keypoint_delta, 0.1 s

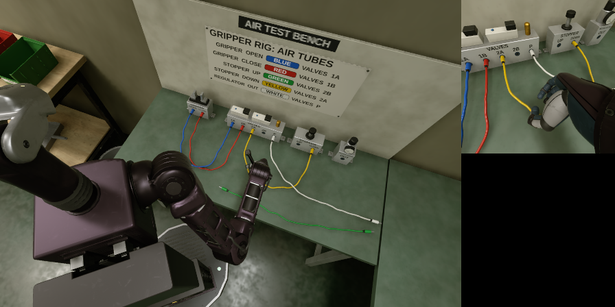R 95 962 453, -49 81 33, 83 32 46, 9, tips 14 24 91, 15 54 91, 6 36 62, -9 34 55, -18 33 50. Base. Camera 1046, 1 89 46, 100 -1 0

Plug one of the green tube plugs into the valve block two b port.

R479498483498506482501504495t501500500i500500500m500500499r500500499l501500499 B500500500
